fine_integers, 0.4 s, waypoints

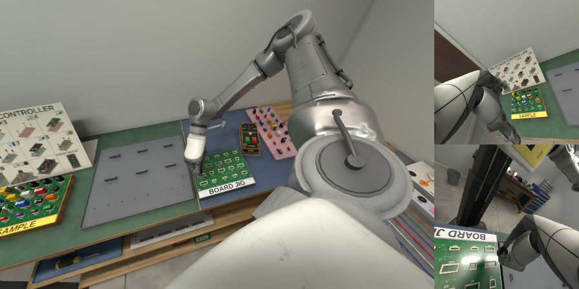R 426 -214 106, -2 4 -100, -59 80 4, 9, tips 16 32 134, 17 66 135, 7 49 67, -11 47 60. L 579 346 417, 0 0 -100, -100 0 0, 104, tips 9 10 133, 25 -112 135, 6 -113 135, -11 -113 131. Base. Head -39 48. Camera 116 -49 641, 51 -42 -75, -63 -77 0
42557,-21389,10572,9774,-29741,-673,869,1558,3245,13405,1667,6585,13537,698,4882,6748,-1068,4674,6035,57918,34568,41724,22195,-22184,-3,10370,877,991,13309,2491,-11246,13485,646,-11258,13531,-1139,-11328,13127,0,0,0,-6860,8437

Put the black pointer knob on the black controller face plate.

45553,-37315,10430,9517,-29819,-585,0,1558,4645,13005,1874,5250,13116,693,4883,6738,-1067,4681,6036,57941,34521,41719,22198,-22186,-20,10370,877,991,13309,2491,-11246,13485,646,-11258,13531,-1140,-11328,13128,1,4,0,-6842,8436
